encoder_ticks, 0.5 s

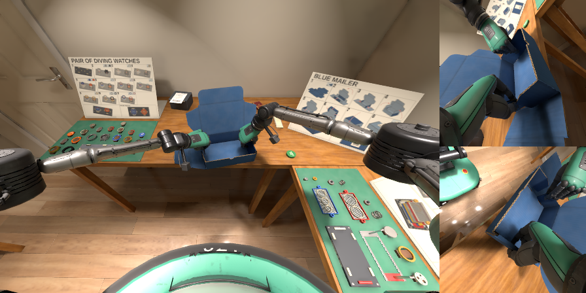R joints 72 32 -90 70 85 -57 -68, 556 -149 925, 30 -34 -89, -11 92 -39, 0, tips 15 42 122, 15 68 125, 7 45 63, -10 43 57, -22 41 52. L joints 63 44 -92 93 45 -20 -1, 535 77 926, 42 0 -91, -41 89 -19, 0, tips 15 -42 123, 17 -53 124, 6 -45 63, -10 -43 56, -22 -42 51. Torso joints 394. Base. Head 0 48. Camera 84 0 1450, 66 0 -75, 0 -100 0
2864,2417,1024,2847,3017,1398,1277,0,15,42,122,15,68,125,7,45,63,-10,43,57,-22,41,52,2762,2550,1006,3102,2561,1819,2042,0,15,-42,123,17,-53,124,6,-45,63,-10,-43,56,-22,-42,51,394,0,0,2048,2049,2594

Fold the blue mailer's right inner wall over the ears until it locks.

2881,2487,977,3006,2928,1423,1526,0,18,66,111,19,41,115,7,45,63,-10,43,56,-22,42,51,2765,2550,1005,3102,2565,1818,2041,0,23,-66,112,24,-24,108,6,-45,63,-10,-43,56,-22,-42,50,392,0,0,2048,2049,2594
